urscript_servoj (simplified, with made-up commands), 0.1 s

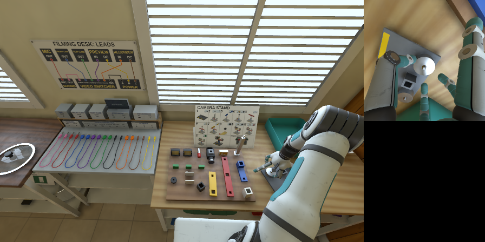R joints 37 53 95 0 32 -28, 503 -334 847, 0 0 -100, 99 -15 0, 66, tips 0 -41 146, 108 -35 134, 24 33 147, -24 33 147, -112 -36 130. Torso joints 773. Base. Camera 24 187 1722, 70 3 -71, 4 -100 0
servoj([0.6454, 0.9261, 1.6560, -0.0074, 0.5584, -0.4861])
rq_move(149)
set_thumb([0.000, -0.041, 0.146])
set_index([0.108, -0.035, 0.134])
set_middle([0.024, 0.033, 0.147])
set_ring([-0.024, 0.033, 0.147])
set_little([-0.112, -0.036, 0.130])
set_torso([0.773])
set_base([0.000, 0.000, 0.0000])

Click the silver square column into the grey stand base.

servoj([0.6387, 0.9187, 1.6567, -0.0071, 0.5655, -0.4795])
rq_move(156)
set_thumb([0.000, -0.038, 0.146])
set_index([0.113, -0.037, 0.129])
set_middle([0.021, 0.030, 0.147])
set_ring([-0.022, 0.031, 0.147])
set_base([0.000, 0.000, 0.0001])
